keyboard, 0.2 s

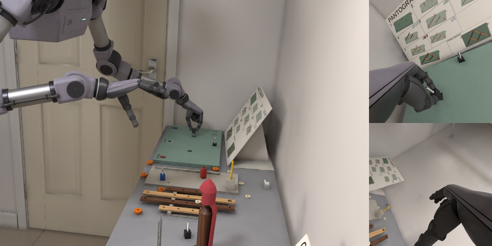R -84 344 1158, 71 71 0, 65 -64 41, 96, tips 15 -12 123, 26 105 124, 5 106 125, -16 106 122, -40 102 103. L 83 630 1852, 1 100 -3, -97 0 -25, 4, tips 16 -33 124, 22 -59 125, 5 -45 63, -12 -43 55, -28 -40 51. Base. Camera 690, 2 31 95, 100 -6 0

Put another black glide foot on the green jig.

L> d2 f9 w2 k3 e3 j5 x4
